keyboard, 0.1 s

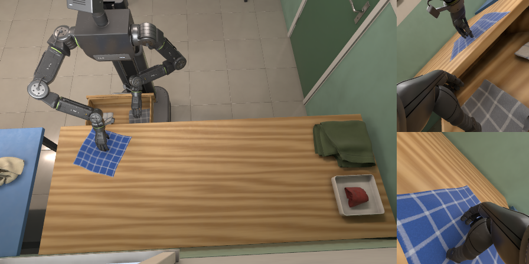R -541 1425 512, 0 100 -1, 5 -1 -100, 59, tips 13 3 104, 18 75 106, 3 75 105, -11 76 103, -23 77 91. L -396 1456 746, -1 99 -14, 6 14 99, 75, tips 12 5 105, 18 -83 106, 4 -83 105, -11 -83 102, -23 -82 89. Base. Camera 2217, 0 92 38, 100 0 0

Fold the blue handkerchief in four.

R> d7 w4 x1 thumb -1 0 0 L> x1
